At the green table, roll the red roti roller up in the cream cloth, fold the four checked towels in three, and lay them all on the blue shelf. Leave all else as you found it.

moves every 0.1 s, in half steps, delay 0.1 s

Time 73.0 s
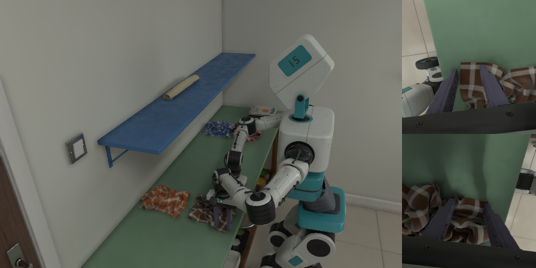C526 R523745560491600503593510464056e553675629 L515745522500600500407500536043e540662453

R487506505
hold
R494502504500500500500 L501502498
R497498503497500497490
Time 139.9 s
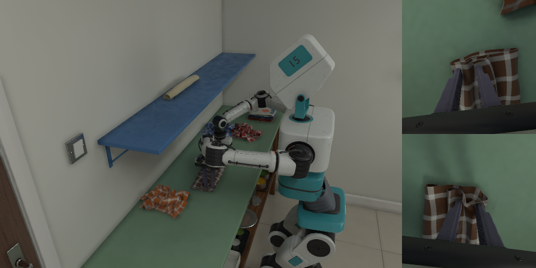C526 R519745653501600500593499464023e582661690 L502746599500600500407500536024e509657527

R494510504500500500495 L491510501500500500495
R491510505 L490510502
R494508504502500501494 L491510501500500500494
R493508506 L490510502
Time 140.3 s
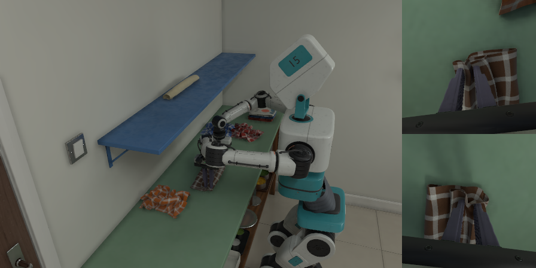C526 R518745653501600500593499464014e581661689 L501745599501600500407501536014e509657527

R494508504499500502496 L491510501499500502496
R492508503 L491510501
R491510505500500500495 L491510501499500502494
R491510505502500501495 L488510502502500501494
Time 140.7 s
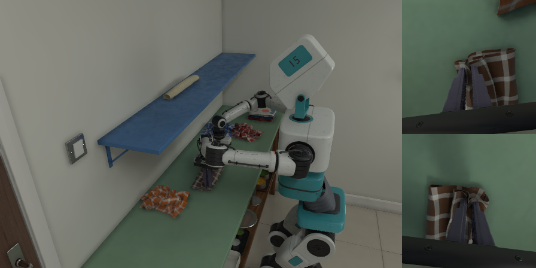C526 R518745653500600500593500464005e581661689 L500745599501600500407501536004e509657528

R491510505 L488508502
L488510502
L491510501499500502500
L491510501
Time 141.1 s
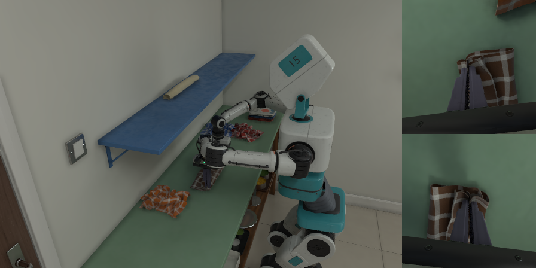C526 R517745653500600500593500464004e581662689 L500745599501600500407501536003e509658528

R496510505
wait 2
R498508504 L494508500
R498508504500500500510 L496508498499500502511
R501508503 L501508498
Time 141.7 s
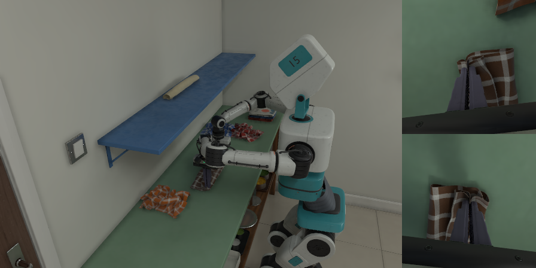C526 R517745653500600500593500464004e581661689 L500745599501600500407501537003e509657528

R506508500500500500518 L503508497501500503519
R509508499 L507508494
R510508498502500501523 L509508495500500500511
R510506498 L511508494
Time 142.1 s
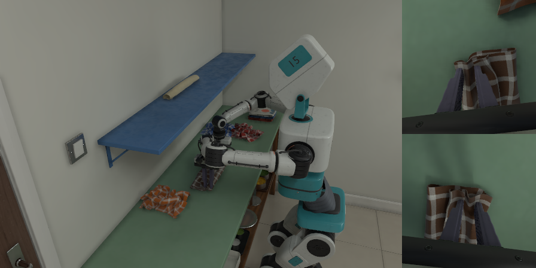C526 R518746653500600500593500464030e582662690 L501746599500600501407499537030e509657527

R510506498500500500508 L510506496499500497508
R512506497 L511506494
R510506498499500497508 L509508495498500499508
R512506497 L511508494
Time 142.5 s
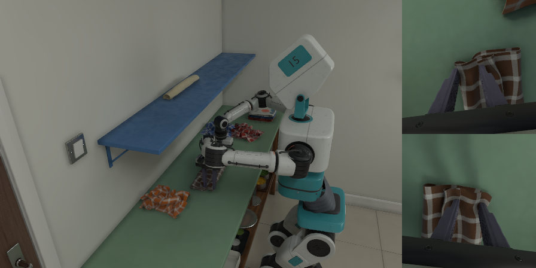C526 R520746652499600500593501464046e583661690 L503746598500600500407500537046e509657526

R510506496498502499506 L510508496501500498506
R512506497 L511506494
R510506498501500498500 L510506496
R510506498 L510506496
